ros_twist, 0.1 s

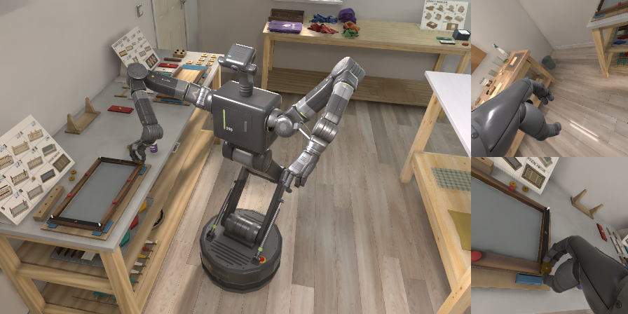R 348 -383 58, 0 0 -100, 2 -100 0, 17, tips 12 30 124, 24 62 125, 6 62 125, -10 43 56, -22 42 51. L 331 394 271, 0 0 -100, -95 30 0, 46, tips 15 -16 124, 24 -77 125, 6 -77 125, -10 -40 66, -22 -39 60. Base. Camera 1235 688 1119, -68 -40 -62, -52 85 1

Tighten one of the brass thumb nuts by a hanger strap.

right_twist: {linear: {x: 0.000, y: 0.000, z: 0.000}, angular: {x: 0.00, y: 0.01, z: 0.09}}
right_gripper: {position: 0.015}
right_thumb: {thumb_x: -0.029, thumb_y: -0.051, thumb_z: 0.010}
right_index: {index_x: 0.012, index_y: 0.031, index_z: 0.009}
right_middle: {middle_x: -0.010, middle_y: 0.021, middle_z: 0.010}
right_ring: {ring_x: 0.000, ring_y: 0.000, ring_z: 0.000}
right_little: {little_x: 0.000, little_y: 0.000, little_z: 0.000}
left_twist: {linear: {x: 0.000, y: 0.000, z: 0.000}, angular: {x: 0.00, y: 0.00, z: 0.00}}
left_gripper: {position: 0.046}
left_thumb: {thumb_x: 0.000, thumb_y: 0.000, thumb_z: 0.000}
left_index: {index_x: 0.000, index_y: 0.000, index_z: 0.000}
left_middle: {middle_x: 0.000, middle_y: 0.000, middle_z: 0.000}
left_ring: {ring_x: 0.000, ring_y: 0.000, ring_z: 0.000}
left_little: {little_x: 0.000, little_y: 0.000, little_z: 0.000}
cmd_vel: {linear: {x: 0.000, y: 0.000}, angular: {z: 0.00}}
